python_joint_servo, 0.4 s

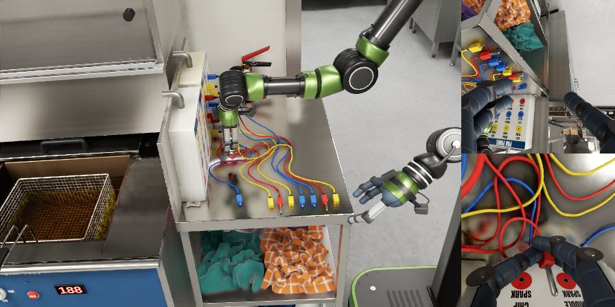R joints -10 27 70 -33 -89 -94, 656 -167 61, 7 13 -99, -25 96 10, 0, tips 0 -3 140, 12 1 143, -12 18 148. L joints -10 -47 141 -39 -50 -75, 343 205 141, 62 -29 -73, 42 91 0, 60, tips 0 39 145, 12 -38 147, -12 -38 147. Torso joints 757. Base. Camera 557 952 878, 7 -80 -60, -100 -2 -9
right.servo_j([-0.171, 0.474, 1.227, -0.584, -1.554, -1.643])
right.gripper.move(0.000)
right.move_thumb(0.000, -0.003, 0.140)
right.move_index(0.012, 0.001, 0.143)
right.move_middle(-0.012, 0.018, 0.148)
left.servo_j([-0.166, -0.826, 2.465, -0.678, -0.877, -1.318])
left.gripper.move(0.060)
left.move_thumb(0.000, 0.039, 0.145)
left.move_index(0.012, -0.038, 0.147)
left.move_middle(-0.012, -0.038, 0.147)
torso.move(0.757)
base.move(0.000, 0.000, 0.000)

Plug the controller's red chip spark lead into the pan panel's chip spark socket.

right.servo_j([-0.370, 0.450, 1.264, -0.778, -1.580, -1.981])
right.move_thumb(0.000, 0.013, 0.131)
right.move_index(0.012, -0.009, 0.137)
right.move_middle(-0.012, -0.010, 0.135)
left.servo_j([-0.168, -0.825, 2.464, -0.680, -0.879, -1.316])
left.move_thumb(0.000, 0.040, 0.146)
left.move_middle(-0.012, -0.039, 0.147)
